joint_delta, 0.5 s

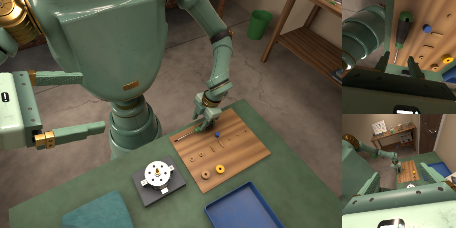R joints 67 51 -33 107 -81 91 -62, 415 -146 535, -3 91 -41, 100 2 -3, 110. L joints 11 41 -33 117 83 -106 -15, 323 203 87, -1 -25 -97, 100 -1 0, 50. Torso joints 436. Base. Camera 683 -125 820, -50 27 -82, 48 88 0

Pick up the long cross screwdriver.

L484502504491484520478500
